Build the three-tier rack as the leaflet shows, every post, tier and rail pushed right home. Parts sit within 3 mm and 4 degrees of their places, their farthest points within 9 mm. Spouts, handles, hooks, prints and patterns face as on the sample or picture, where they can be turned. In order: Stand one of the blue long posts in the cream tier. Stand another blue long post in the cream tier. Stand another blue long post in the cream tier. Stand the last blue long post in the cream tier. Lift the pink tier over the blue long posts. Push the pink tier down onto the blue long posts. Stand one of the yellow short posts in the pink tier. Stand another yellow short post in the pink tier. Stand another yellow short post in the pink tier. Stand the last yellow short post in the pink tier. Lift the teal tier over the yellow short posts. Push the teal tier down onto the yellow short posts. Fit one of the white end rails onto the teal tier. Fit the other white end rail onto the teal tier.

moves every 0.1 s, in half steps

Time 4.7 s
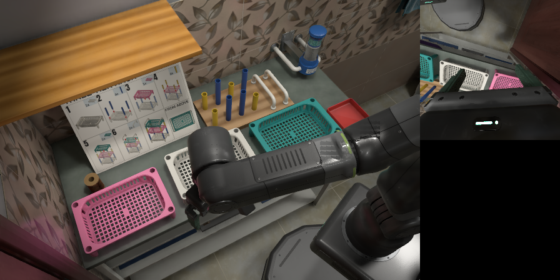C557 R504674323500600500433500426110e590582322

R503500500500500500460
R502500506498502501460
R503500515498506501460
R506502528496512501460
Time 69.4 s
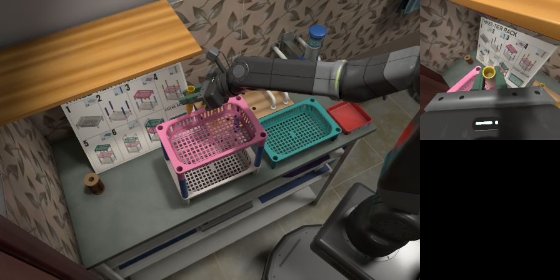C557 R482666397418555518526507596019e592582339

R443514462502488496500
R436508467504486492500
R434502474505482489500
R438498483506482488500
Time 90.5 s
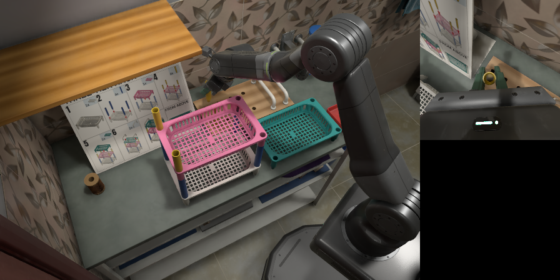C557 R497713447452584523544501590019e564606375

R540410456500494500500
R534410451500494500500
R527410448500494500500
R523412444500494500500
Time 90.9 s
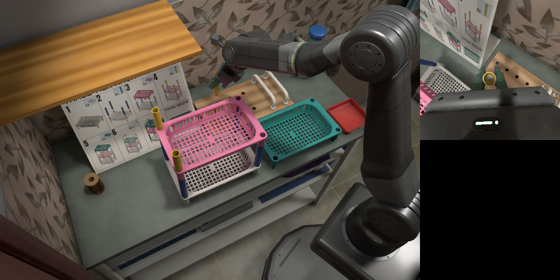C557 R503693437451584521540500592019e576593363

R519412441499492498500
R515412439499492498500
R512416442500494500500
R511428447500494500500
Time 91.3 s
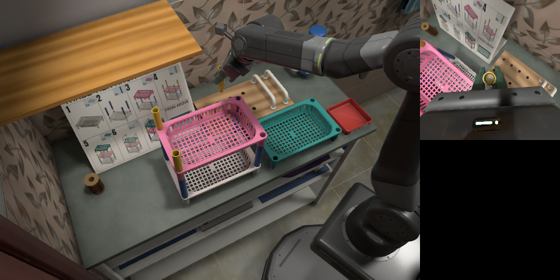C557 R506675425450584519536500593019e588585350

R510440456
R508456470499496498500
R505472479
R501486492
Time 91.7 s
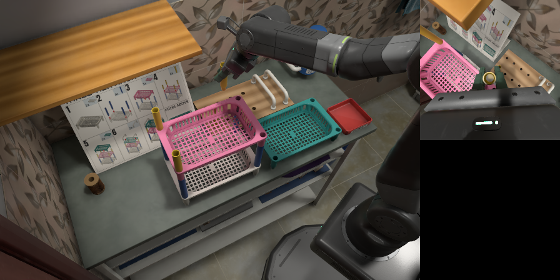C557 R508667419450585517533500594019e594583344

R500494497
R502498499
hold
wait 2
R509500499
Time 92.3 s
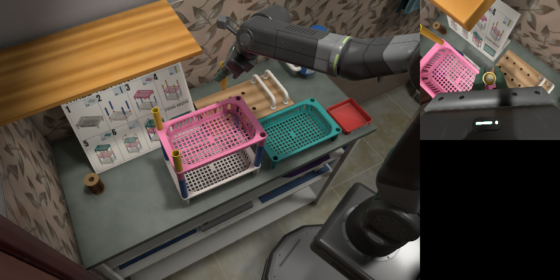C557 R508667418450585517533500594019e594583343

R519502496503500500500
R534504493
R542510489
R542516489
